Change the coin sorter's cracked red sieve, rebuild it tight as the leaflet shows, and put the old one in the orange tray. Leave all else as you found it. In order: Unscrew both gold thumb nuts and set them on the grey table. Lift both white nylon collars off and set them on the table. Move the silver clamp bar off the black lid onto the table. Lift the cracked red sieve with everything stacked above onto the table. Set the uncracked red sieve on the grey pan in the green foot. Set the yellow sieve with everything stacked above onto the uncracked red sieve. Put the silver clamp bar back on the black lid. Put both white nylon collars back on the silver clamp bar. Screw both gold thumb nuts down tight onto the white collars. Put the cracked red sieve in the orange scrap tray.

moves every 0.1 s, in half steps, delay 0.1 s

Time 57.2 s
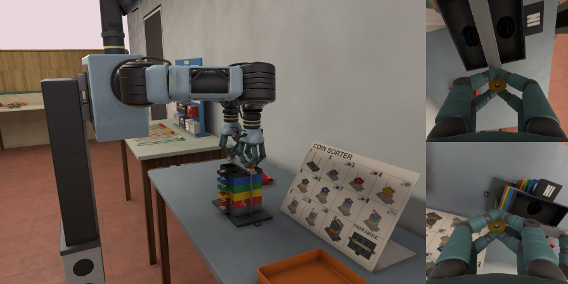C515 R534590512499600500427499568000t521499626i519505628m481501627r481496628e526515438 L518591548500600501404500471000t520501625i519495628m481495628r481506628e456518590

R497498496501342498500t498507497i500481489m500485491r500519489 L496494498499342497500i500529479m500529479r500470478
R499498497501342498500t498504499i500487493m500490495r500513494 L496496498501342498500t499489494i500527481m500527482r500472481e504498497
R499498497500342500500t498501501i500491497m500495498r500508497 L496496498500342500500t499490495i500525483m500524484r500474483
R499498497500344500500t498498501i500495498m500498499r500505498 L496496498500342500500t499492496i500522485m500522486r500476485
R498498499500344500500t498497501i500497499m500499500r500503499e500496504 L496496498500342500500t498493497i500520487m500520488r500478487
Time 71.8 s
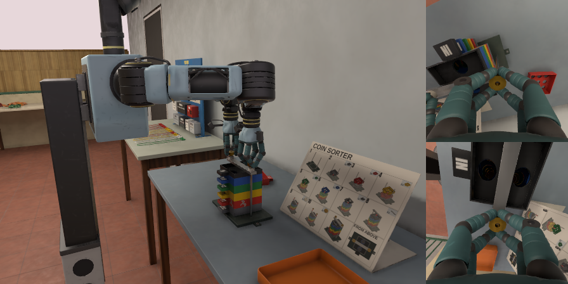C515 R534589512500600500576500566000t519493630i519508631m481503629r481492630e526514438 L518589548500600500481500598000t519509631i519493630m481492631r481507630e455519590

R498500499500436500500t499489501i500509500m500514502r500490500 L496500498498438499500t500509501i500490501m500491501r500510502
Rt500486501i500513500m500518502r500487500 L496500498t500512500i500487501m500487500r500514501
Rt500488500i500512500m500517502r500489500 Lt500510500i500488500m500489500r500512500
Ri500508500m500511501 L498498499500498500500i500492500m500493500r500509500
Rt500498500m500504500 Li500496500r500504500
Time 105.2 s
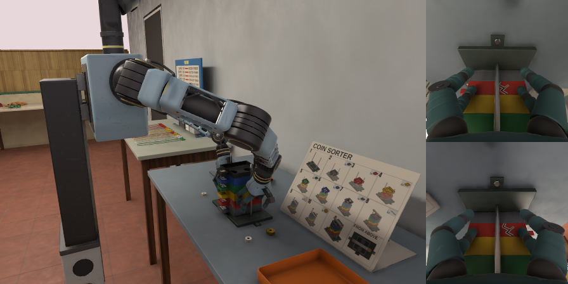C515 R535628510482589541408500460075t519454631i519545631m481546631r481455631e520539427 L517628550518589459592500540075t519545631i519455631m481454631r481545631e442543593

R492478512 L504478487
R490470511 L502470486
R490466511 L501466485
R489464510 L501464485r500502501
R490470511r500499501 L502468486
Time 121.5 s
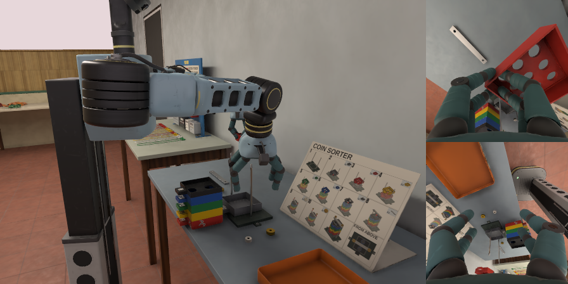C515 R526572425499597526400500496075t519454631i519545631m481546631r481455631e467512362 L531583602501600500593499464001t518508629i519491629m481491629r481509630e455515611

L493456435500598502500
L498470426500598502500
L500484418500596500500
L503490410498596500500e533494490
L505496404498594500500e539492489
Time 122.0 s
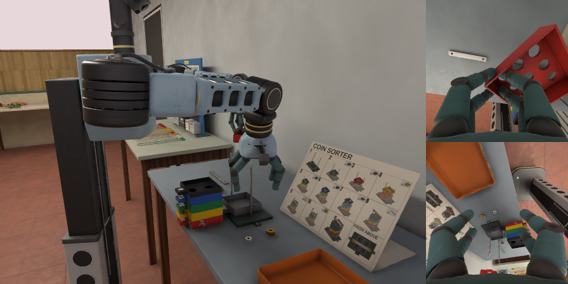C515 R526572425499597526400500496075t519454631i519545631m481546631r481455631e467512362 L530576588500600501550501413001t518508629i519491629m481491629r481509630e456514611

L508498396498594500500
L508498390498594500500
L509498384498596500500
L509498378498596500500
L509498378498594500500
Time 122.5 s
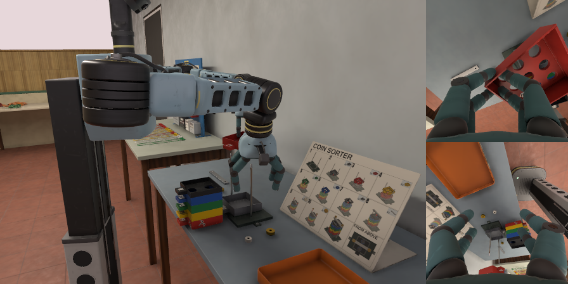C515 R526572425499597526400500496075t519454631i519545631m481546631r481455631e467512362 L532576567500600501485501401001t518508629i519491629m481491629r481509630e466513607

L511500386500592500500
L511500411498576500500
L506498444498550500500
L502498474
L499498492i499533477m499533476r499465474
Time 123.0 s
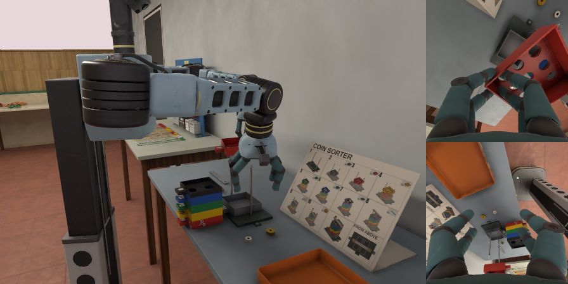C515 R526572425499597526400500496075t519454631i519545631m481546631r481455631e467512362 L535576548500600501437501423001t518508629i519491629m481491629r481509630e478514600

L498498500498502500500
hold
L498498500
hold
B500500501
B499500509
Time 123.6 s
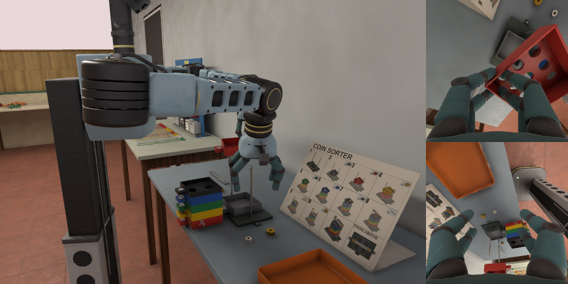C515 R526572425499597526400500496075t519454631i519545631m481546631r481455631e467512362 L535576547500600500435500424001t518508629i519491629m481491629r481509630e479514599

B497500525
B495499543
B494499557
B493499566
Li499533477m499534476r499465474 B493499569
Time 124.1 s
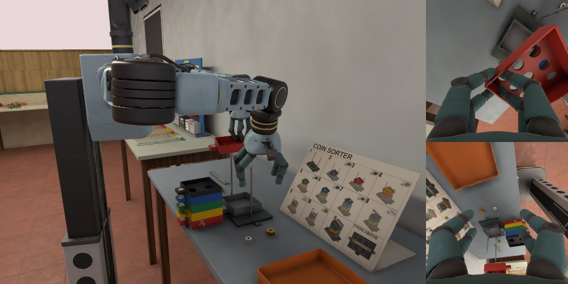C515 R530572436496596526401500485075t519454631i519545631m481546631r481455631e478512367 L526576558500600500444500417001t518508629i519491629m481491629r481509630e464514604

Li499533477m499534476r499465474 B493499566
Li499533477m499534476r499465474 B494499557
Li499533477m499534476r499465474 B495499544
Li499533477m499534476r499465474 B497499526
Lt502478486i499533477m499534476r499465474
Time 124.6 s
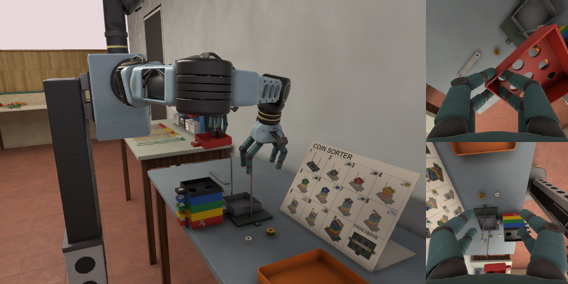C515 R535572459491597524407500464075t519454631i519545631m481546631r481455631e499512381 L504576578500600500463500407001t518508629i519491629m481491629r481509630e435514609

Li499533477m499534476r499465474
Li499533477m499534476r499465474
Li499533477m499533476r499465474
Li499533477m499533476r499465474
Li499533477m499533476r499465474
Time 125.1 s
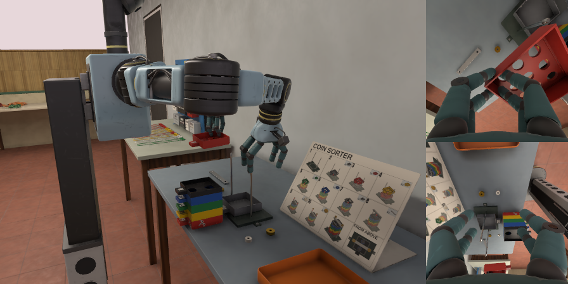C515 R535572460490596524407500463075t519454631i519545631m481546631r481455631e500512382 L503576579500600500464500407001t518508629i519491629m481491629r481509630e433514609

Li498533477m499533476r499465474
Li498533477m499533476r499465474
Li498533477m498533476r499465474
Li498533477m498533476r499465474
Li498533477m498533476r498465474
Li498533477m498533476r498465474
Li498533477m498533476r498465474
R496508505502500501500 L507498490i498533477m498533476r498465474
R495528517505500502500 L527500468i498533477m498533476r498465474
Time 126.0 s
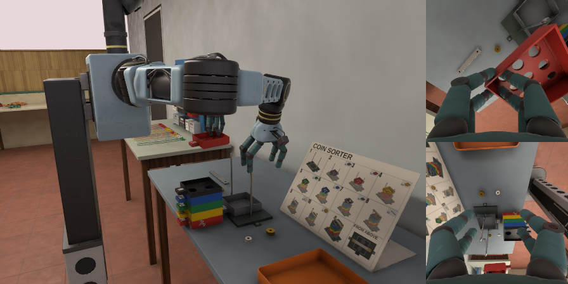C515 R535572461490597524407500463075t519454631i519545631m481546631r481455631e500512382 L503576579500600500464500407001t518508629i519491629m481491629r481509630e433514609

R492554534507498503500 L550502441499500502500i498533477m498533476r498465474
R492578549509498504500 L572504416i498533477m498533476r498465474
R490594557511498505500 L585504402497500503500i498533477m498533476r498465474
R488602562514498504500 L591504393i498533477m498533476r498465474
R485604563514498504500 L591506393i498533477m498533476r498465474
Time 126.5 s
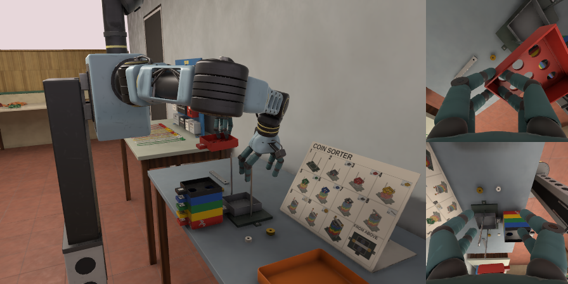C515 R534583467488595528408499462075t519454631i519545631m481546631r481455631e505514386 L513577568499600500464499407001t518508629i519491629m481491629r481509630e446515603

R484604565514498504500 L589510393498500499500i498533477m498533476r498465474
R484604565512498503500e547532562 L578530408498500499500i498533477m498533476r498465474
R484604565512498503500 L556568433i498533477m498533476r498465474
R486600562513500501500 L531604464498500499500i498533477m498533476r498465473
R486588557512500503500 L511628485i498533477m498533476r498465473
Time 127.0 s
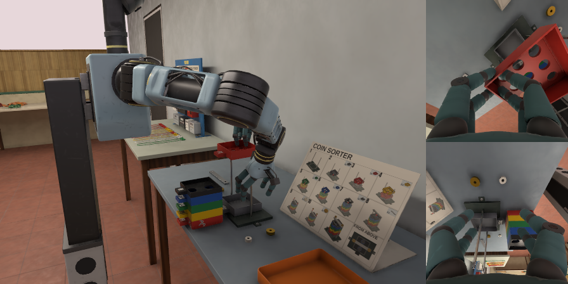C515 R532604481483592536408499460075t519454631i519545631m481546631r481455631e514520397 L530581548497600498464497407001t518508629i519491629m481491629r481509630e465518586

R489568545510500502500 L501638498i498533477m498533476r498465473
R492540527 L496642500i498533477m498533476r498465473
L495634502i498533477m498533476r498465473
R497504503 L494618499t502478487i498533477m498533476r498465473
L496596500i498533477m498533476r498465473
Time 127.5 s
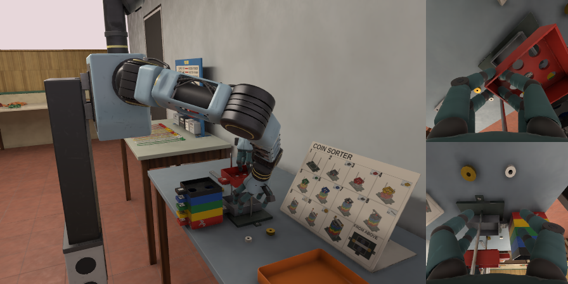C515 R530617489481589541408499460075t519454631i519545631m481546631r481455631e518527405 L532608546496600498465497407001t518508629i519491629m481491629r481509630e468531578

L495570502i498533477m498533476r498465473
L496546505i498533477m498533476r498465473
L496524505i498533477m498533476r498465473
Li498533477m498533476r498465473
Li498533477m498533476r498465473
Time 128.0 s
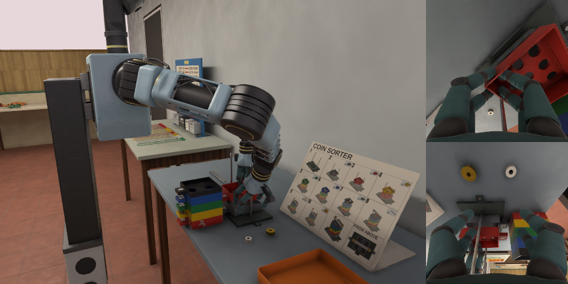C515 R530617489482589541408500460075t519454631i519545631m481546631r481455631e518527405 L532623546497600498464497407001t518508629i519491629m481491629r481509630e468538573

Li498533477m498533476r498465473
Li498533477m498533476r498465473
Li498533477m498533476r498465473
Li498533477m498533476r498465473
Li498533477m498533476r498465473
R497498503 Li498533477m498533476r498465473
Li498533477m498533476r498465473
Li498533477m498533476r498465473
Li498533477m498533476r498465473
Li498533477m498533476r498465473
Li498533477m498533476r498465473
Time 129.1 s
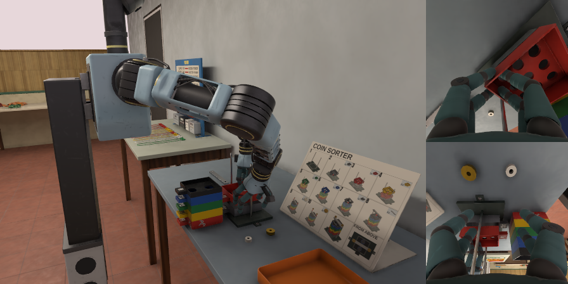C515 R530617489482589541408500460075t519454631i519545631m481546631r481455631e518527405 L532623546497600498464497407001t518508629i519491629m481491629r481509630e468538573

Li498533477m498533476r498465473
L496502500i498533477m498533476r498465473
L496510500i498533477m498533476r498465473
L496516500498500499500i498533477m498533476r498465473
L496518500i498533477m498533476r498465473
L495512498i498533477m498533476r498465473
L493506495i498533477m498533476r498465473
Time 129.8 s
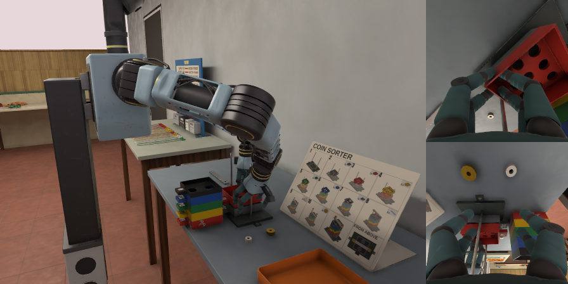C515 R530617489482589541408500460075t519454631i519545631m481546631r481455631e518527405 L532626546497600498464497407001t518508629i519491629m481491629r481509630e468539572

L494500493i498533477m498533476r498465473
L492498492i498533477m498533476r498465473
L492498492i498533477m498533476r498465473
L492498492i498533477m498533476r498465473
L495502496497500501500i498533477m498533476r498465473
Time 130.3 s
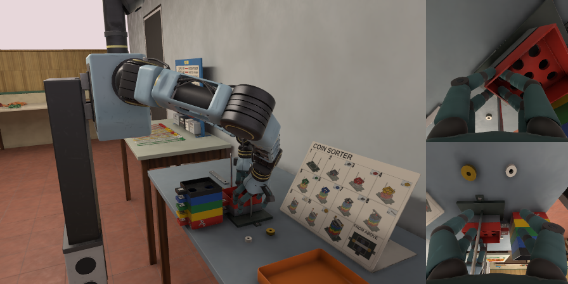C515 R530617489482589541408500460075t519454631i519545631m481546631r481455631e518527405 L531627544498600497464497407001t518508629i519491629m481491629r481509630e467540572

L496504498495500502500i498533477m498533476r498465473
L496506498i498533477m498534476r498465473
L496506500493500501500i498533477m498534476r498465473
L497506503495500502500i498533477m498534476r498465473
L498502505i498533477m498534476r498465473
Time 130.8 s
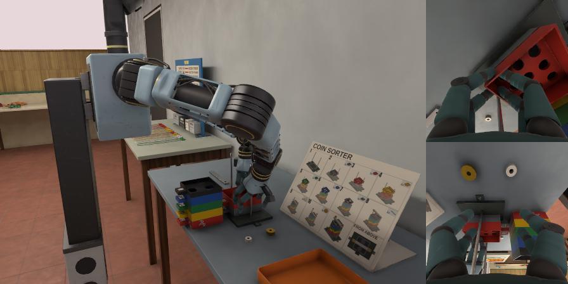C515 R530617489482589541408500460075t519454631i519545631m481546631r481455631e518527405 L531628544497600495464494407001t518508629i519491629m481491629r481508630e467541571

L498500505i498533477m498533476r498465473
Li498533477m498533476r498465472
Li498533477m498533476r498465472
Li498533477m498533476r498465472
Li498533477m498533476r498465472
L497500503i498533477m498533476r498465472
Lt501487494i499520490m499520489r499478488
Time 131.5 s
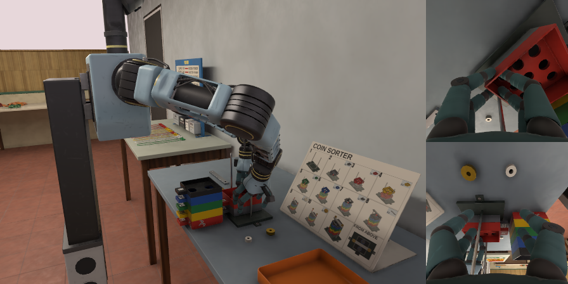C515 R530617489482589541408500460075t519454631i519545631m481546631r481455631e518527405 L532628545496600494464493407001t518508629i519491629m481491629r481509630e467541571

Lt500499499i500502499m500502499r500498499
Lt500502500i500498500m500498500r500502500
Lt500504500i500496500m500496500r500504500
Lt500509500i500490500m500490500r500509500
Lt501513501i500487501m500487501r500512500
L496492500t501512501r500512500
L496478500t500506501i500495501m500494501r500506500
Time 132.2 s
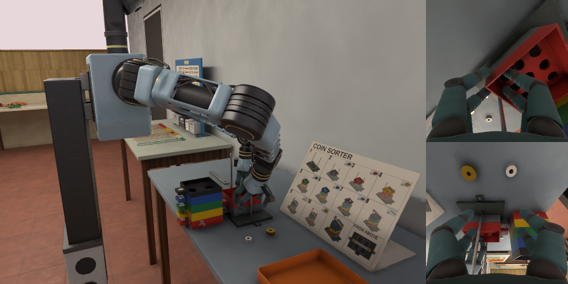C515 R530617489482589541408500460075t519454631i519545631m481546631r481455631e518527405 L532628545496600494464493407024t518520630i519480630m481480630r481519630e467541571

L497460501t500501501m500498501r500502501
L497442501
L497422501t500499500
L497396501
L497376501
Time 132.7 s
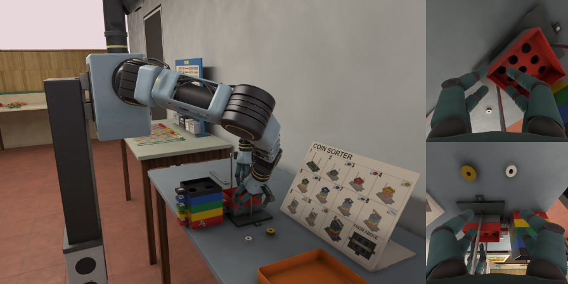C515 R530617489482589541408500460075t519454631i519545631m481546631r481455631e518527405 L532618545496600494464493407030t519523631i519477631m481477631r481523631e467537575

L497362501
L494358504t500511500i500489500m500490500r500510500
L489358506501496503500t500523500i500477500m500478500r500522500
L471370520502478505500
L444396539503448512500e466446553
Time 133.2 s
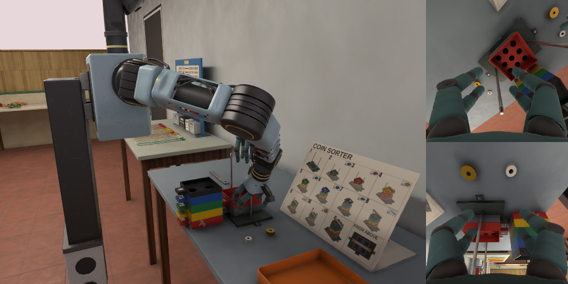C515 R530617489482589541408500460075t519454631i519545631m481546631r481455631e518527405 L531591546497600494465493406057t519537632i519464631m481465632r481535632e466525584

L415428559504418517500
L396460572504400521500
L386482581500394524500i500499500
L382496584498392525500
L380508578494392524500
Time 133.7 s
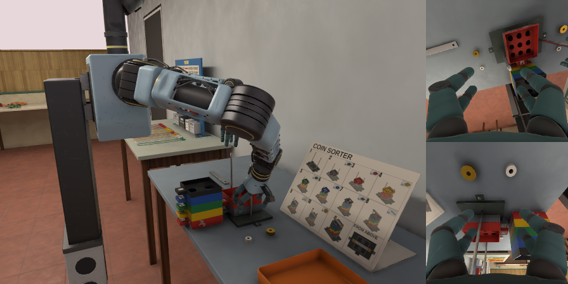C515 R530617489482589541408500460075t519454631i519545631m481546631r481455631e518527405 L514580558490599492523494403075t519546631i519454631m481455631r481545631e454517597

L379526562492390523500
R487502499 L387550533488390521500
R466510494 L402578499485390520500
R439522489 L422600468481392518500
R415532484 L437610448480392515500e439536510
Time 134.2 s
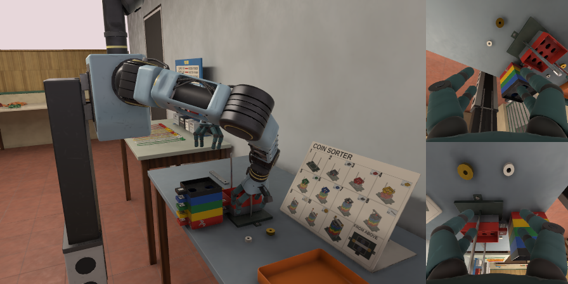C515 R528618489482589541408500460075t519454631i519545631m481546631r481455631e518527405 L492588566489596475584496446075t519546631i519454631m481455631r481545631e431520610

R399538482502500501500 L444614438480392511500e443536505
R388540481 L447614433480392506500e441532505
R392536483 L447614433479398502500
R402532485 L447614433480410500500
R424524488 L449608436484432497500
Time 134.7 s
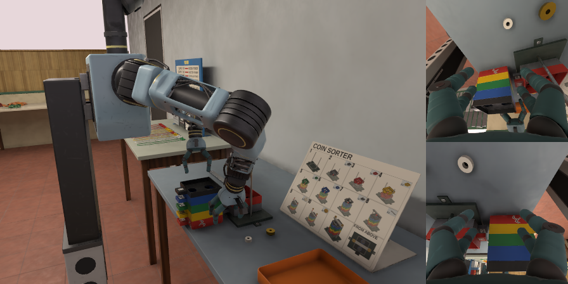C515 R508625486482589542408500460075t519454631i519545631m481546631r481455631e515530402 L482611553508592461598499517075t519546631i519454631m481455631r481545631e419528611

R455514493 L456594441490460498500
L466572452
L479546469
L488524484
hold
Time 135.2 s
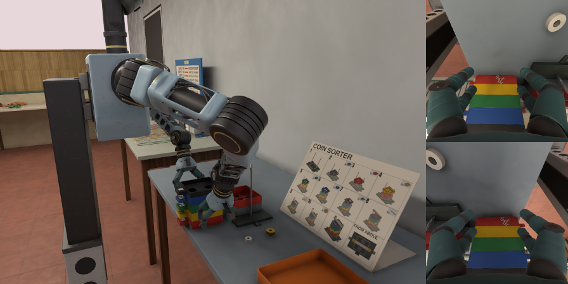C515 R501628485482589542408500460075t519454631i519545631m481546631r481455631e514533401 L475627544518589458592501540075t519546631i519454631m481455631r481545631e417536609

hold
L498500499
hold
R498500499
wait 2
L499500497
R497500497
hold
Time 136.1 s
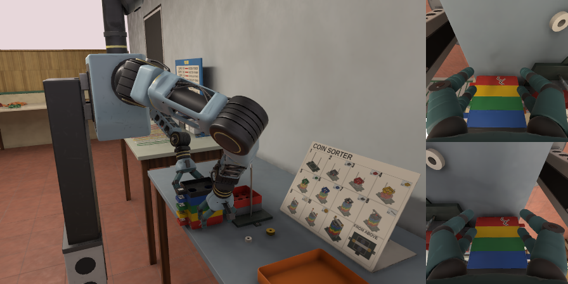C515 R501628485481589542408500460075t519454631i519545631m481546631r481455631e514533401 L475628543518589458592500540075t519546631i519454631m481455631r481545631e417537608

hold
R498500499
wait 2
R493508512 L504508486
R488518523 L509516474
R481524538 L516522459
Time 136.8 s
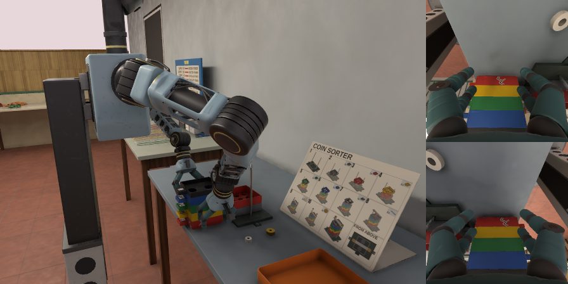C515 R500628485481589542408500460075t519454631i519545631m481546631r481455631e514533401 L475629543518589458592500540075t519546631i519454631m481455631r481545631e417538608

R481524542501500498500e513528545 L519520456
R481516538 L518514460
R485510528 L512508468
R487502520 L506502476
R490500517 L504500482
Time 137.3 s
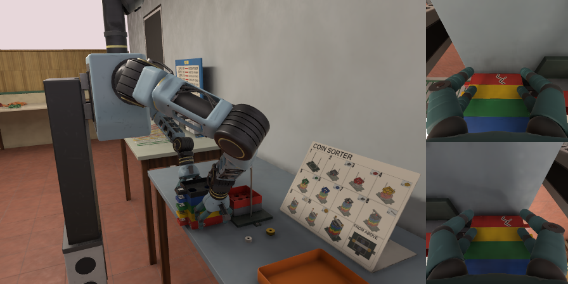C515 R497633492482589542408500460075t519454631i519545631m481546631r481455631e516538408 L479632535518589458592500540075t519546631i519454631m481455631r481545631e423543605

R491498516 L505498485
R492500514 L504500486
L504498486
hold
hold
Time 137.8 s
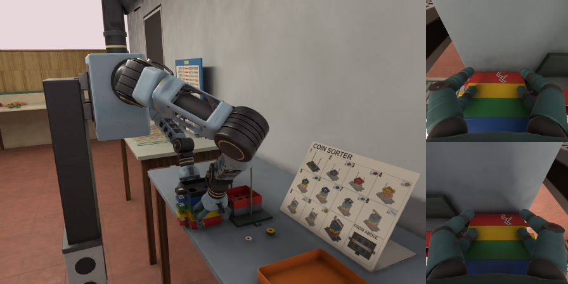C515 R496633494483589541408501460075t519454631i519545631m481546631r481455631e516539410 L479632533518590459592500540075t519546631i519454631m481455631r481545631e424544604

R493498512 Lr500501500
Rr500499500
hold
R493494512 L504494486
R493484512 L504484486
R493466512 L504468486
R493444512500498500500 L504446486497500497500m500499500e501478512
R491420511 L504420486
R491394511e510450483 L502394486496500498500m500499501
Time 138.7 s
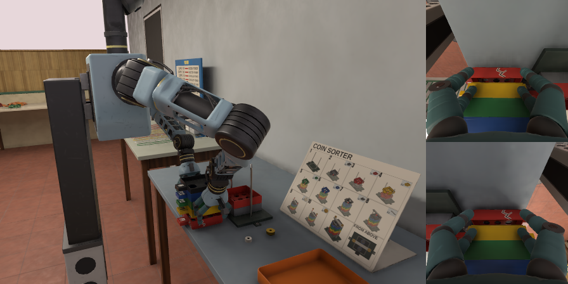C515 R497628494483590540408501460075t519454631i519545631m481545631r481454631e516537408 L479627533518590459592500540075t519546631i519454631m481455631r481546631e424543605

R491374511501500503500 L504374486m500499501
R491364511 L502366486496500500500
R491362511 L502364486
R491360511 L502362486494500499500
R502366516501500503500 L513368490
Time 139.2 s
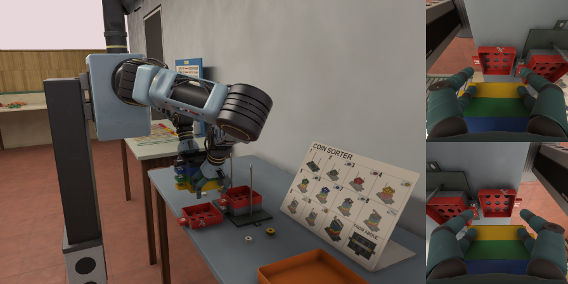C515 R497603494483590540409500460075t519454631i519545631m481545631r481454631e516526402 L479603534518589459592500540075t519546631i519454631m481454631r481545631e420533609

R524378526e509450504 L535380500
R553406539 L564408513496500500500e534468502
R582442551500498504500 L594444524r500502501e554480496
R605470559 L616472534496500500500
R616486564 L625488538
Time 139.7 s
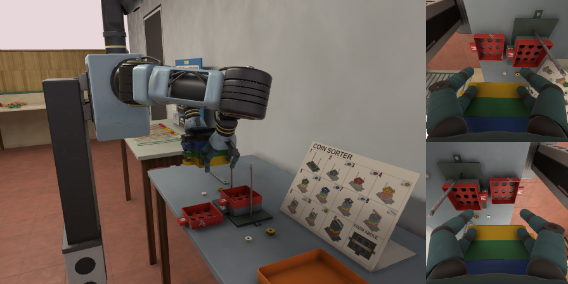C515 R506583498482591538409499459075t519454631i519545631m481545631r481454631e517517401 L489584538517589458592502540075t519546631i519454631m481454631r481545631e422525611

R616496564r500501501 L628498537496500498500m500499500
R614506563m500501500 L624506535
R596530555503500499500m500502500 L608532528497500497500
R568566545 L580566518497500497500r500501500
R536600531r500502501 L549600504m500498499
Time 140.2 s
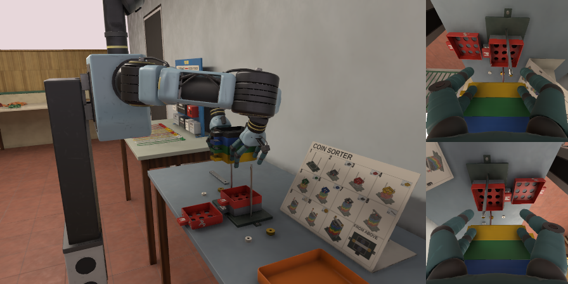C515 R531585508480591538409497459075t519454631i519545631m481545631r481454631e523518413 L513586548516589456591503541075t519546631i519454631m481455631r481546632e435526607

R513620521e505550548 L525620493
R496624514 L510624487
R491616511 L503616484m500498500r500501500
R489596510 L501596483
R491570511m500502501r500502500 L500570485
